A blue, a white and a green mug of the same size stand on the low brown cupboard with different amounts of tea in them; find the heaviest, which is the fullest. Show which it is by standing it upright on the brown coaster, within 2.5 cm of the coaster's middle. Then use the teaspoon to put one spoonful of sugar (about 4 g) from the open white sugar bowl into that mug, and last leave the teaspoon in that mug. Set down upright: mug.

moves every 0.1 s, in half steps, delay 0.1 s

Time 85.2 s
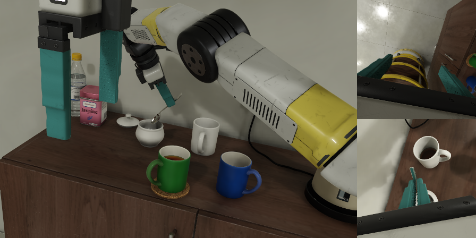C524 R506603508547583529521521405007e521536413 L477549354500600500527500596110e536476289

R501540496
R499538496
R495536497501500504500
R491530497501502508500
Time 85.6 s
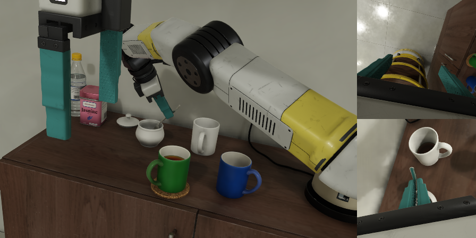C524 R506612508548583528521520404007e519541414 L477549354500600500527500596110e536476288

R489520498498506514500
R493514497493510519500
R500510498490514524500
R501506496488516526500
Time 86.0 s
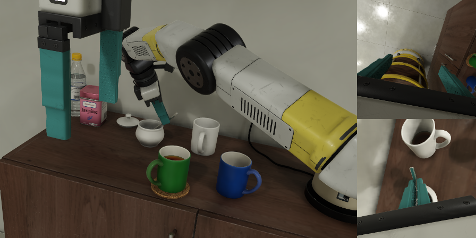C524 R504617508540589523513519403007e521542417 L477549354500600500527500596110e536476289

R503502495487516529500
R505500495485516529500
R507498495485516529500
R510498496485514531500
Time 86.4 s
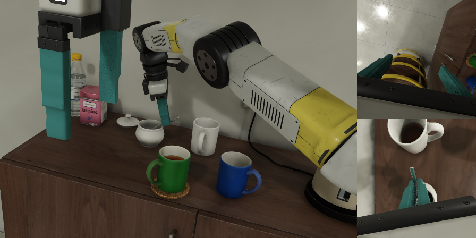C524 R504618508523597509498510401007e529541423 L477549354500600500527500596110e536476288

R513498496489510532500
R515498495494506536500
R515500495498502537500
R515502495500502536500
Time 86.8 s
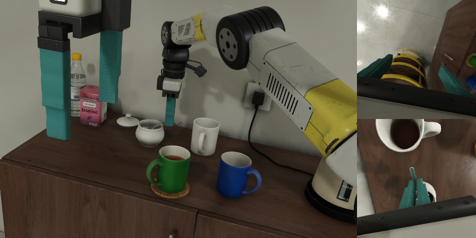C524 R507619507498600501490501400007e539533426 L477549354500600500527500596110e536476288

R513504496502500536500
R511506496504500536500
R508506497504500536500
R506506497504500536500
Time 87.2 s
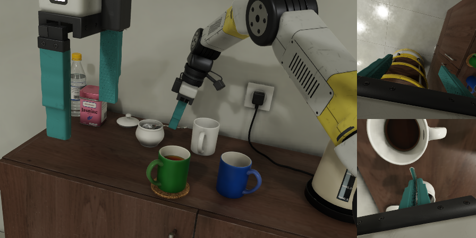C524 R509620507471596503490500401007e551521427 L477549354500600500527500596110e536476289

R506502497504500534500
R504498497503500532500
R502494498502500524500e551500514
R502494498503500516500
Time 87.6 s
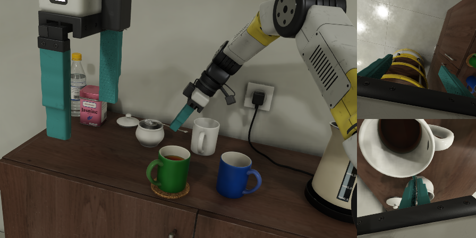C524 R509621507449586505490500401007e564518430 L477549354500600500527500596110e536476289

R502494498502500510500
hold
hold
hold
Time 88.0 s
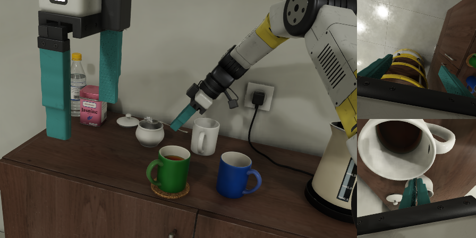C524 R509621507444583506490500401007e570518431 L477549354500600500527500596110e536476289

hold
hold
R501496496
R505488483500496500500
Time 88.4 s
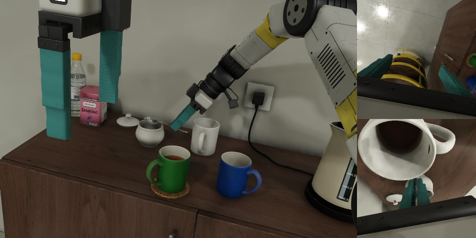C524 R509621507444583506490500401007e570518431 L477549354500600500527500596110e536476289

R513480467500490500500
R520472450500486500500
R524466437500482500500
R527464431500478498500
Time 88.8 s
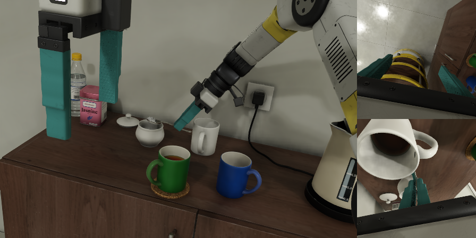C524 R512616499444583502498500400007e572513428 L477549354500600500527500596110e536476289

R528468428500476498500
R528474426498476498500
R530478424498476498500
R531484422500476500500
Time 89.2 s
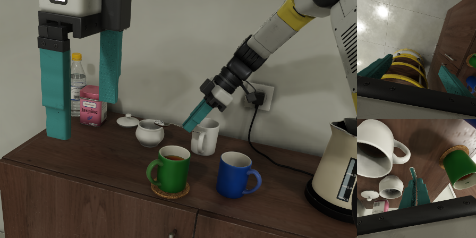C524 R518610483446583492515500401007e576503421 L477549354500600500527500596110e536476289

R531488422500476500500
R530494424498476498500
R528498428498476498500
R524500441500482498500
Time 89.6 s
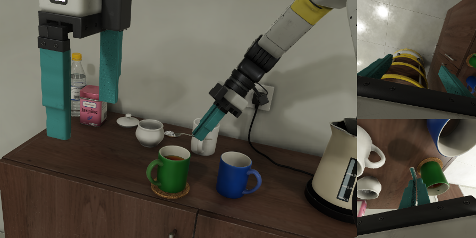C524 R525609467448584482532500405007e580496414 L477549354500600500527500596110e536476289

R519500456501488496500
R510498474504492489500
R504496489507496481500
R503494495510498474500
